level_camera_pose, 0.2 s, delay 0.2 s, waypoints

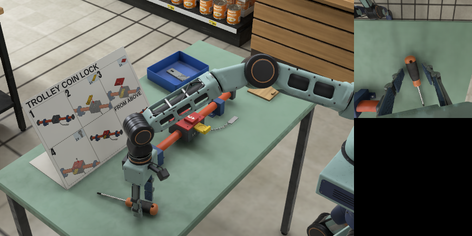R -105 1135 1010, 0 100 0, -40 0 -92, 60. Base. Camera 2025, 0 63 78, 100 1 0
R474784503500600500460500408060 B500500500

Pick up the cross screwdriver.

R474784503500600499461499408022
